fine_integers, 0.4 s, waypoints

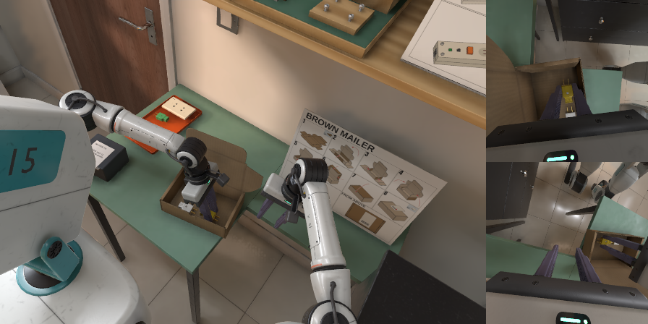R 513 -194 136, -5 20 -98, -22 95 21, 44. L 460 -27 46, 3 -24 -97, -97 -24 3, 27. Base. Camera 68 -341 955, 53 31 -79, 60 -80 9
51263,-19360,13590,3585,-30809,-3241,4400,46017,-2741,4601,23271,-18223,2527,2679,0,0,0

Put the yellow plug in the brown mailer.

51251,-19374,13590,3572,-30815,-3240,4400,46101,-2624,2488,23277,-18230,2504,4182,-11,-1,0
